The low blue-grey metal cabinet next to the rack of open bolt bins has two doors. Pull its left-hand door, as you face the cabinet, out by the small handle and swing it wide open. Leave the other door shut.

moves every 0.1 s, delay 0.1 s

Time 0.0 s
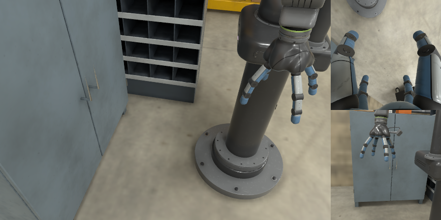C544 R571607373509599493512492401150t500414647i586500647m500586647r414500647e588484442

hold
R496501501498501500500t500506500i494500500m500494500r506500500
R490504503496502501500t500512500i489500500m500489500r511500500
R478508507492504502500t500511500i489500500m500489500r511500500
R466513510490506503500t500509499i490500499m500490499r510500499
R454517515488508503500t500506500i489500500m500489500r511500500
R446520518487509503500t500505500i489500500m500489500r511500500
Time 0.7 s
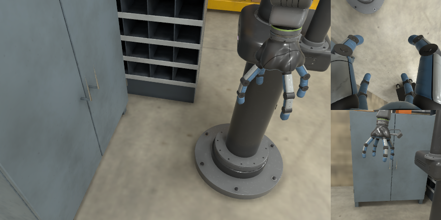C544 R564609375506599485508484402128t500428647i572500647m500572647r428500647e586483444

R442523521487510504500t500505500i488500500m500488500r512500500
R440524523488511504500t500507500i489500500m500489500r511500500
R440525524490511504500t500508500i489500500m500489500r511500500
R440526526491511504500t500508500i488500500m500488500r512500500
R442526527492511504500t500508500i488500500m500488500r512500500
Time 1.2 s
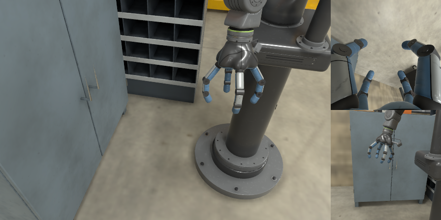C544 R540619383498595468495468405102t500438647i555500647m500555647r445500647e572486446

R443527529493511505500t500509500i488500500m500488500r512500500
R444527529494512505500t500509500i488500500m500488500r512500500
R444527531495512505500t500510500i488500500m500488500r511500500
R445527531495512504500t500512500i494500500m500494500r506500500
R446527533496512504500t500512500i495500500m500495500r505500500
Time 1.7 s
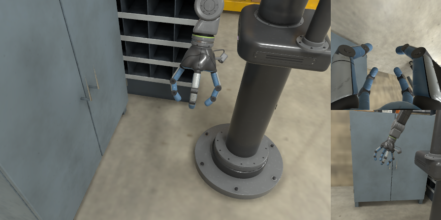C544 R517630394487591461483459410071t500451647i538500647m500538647r462500647e550495458

R447527534497512505500i499500500m500499500r501500500
R448527535498513506500t500506499i488500497m500488497r513500497
R449528535499513506500t500503500i499500500m500499500r501500500e467535539
R450528536500513506500t500505499i494500499m500494499r506500499e472535535
R450528536501513506500t500502500i505500501m500505501r495500501e475535530
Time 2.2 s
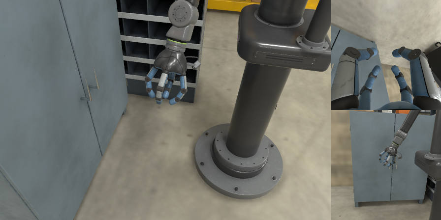C544 R495641408474589461470455416052t500463646i531500646m500531646r469500646e535508475

R450528537502514506500e479534525
R450528537503514507500e481533519
R451528538505515507500e483532514
R451528537506515508500e484532509
R451527538506515508500e485532505
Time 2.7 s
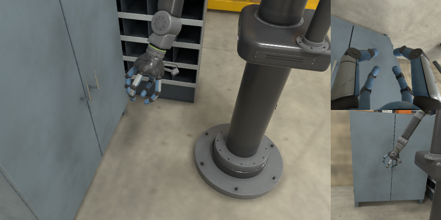C544 R475652423460587471459455421054t500465646i535500646m500535646r465500647e527521482

R450527537507516509500e485532499
R449526536507516509500e485532494
R451524533508515509500e486531490
R456521529508514508500e488529487
R464516523507512507500
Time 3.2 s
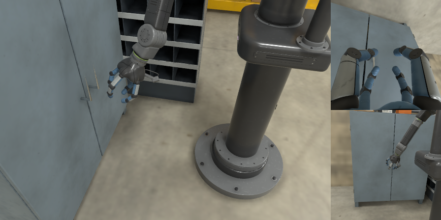C544 R454663438446583490448456427054t500465646i535500646m500535646r465500647e521534480

R471512518505510505500
R481507511503506504500
R489504506
R496502502501501501500
hold
